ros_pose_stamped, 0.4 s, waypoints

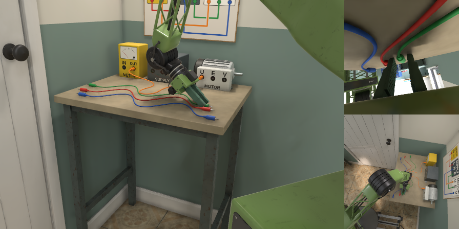R 752 -58 8, -57 -48 -67, 65 -76 0, 24. Base. Camera -90 436 336, 86 -37 -35, -39 -92 3
pose: {position: {x: 0.7521, y: -0.0584, z: 0.0080}, orientation: {x: 0.856, y: 0.316, z: -0.384, w: 0.142}}
gripper: {position: 0.0241}
base: {forward: 0.0000, left: 0.0000, turn_left: 0.000}

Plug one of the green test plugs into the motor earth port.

pose: {position: {x: 0.7524, y: -0.0582, z: 0.0074}, orientation: {x: 0.857, y: 0.316, z: -0.382, w: 0.141}}
gripper: {position: 0.0001}
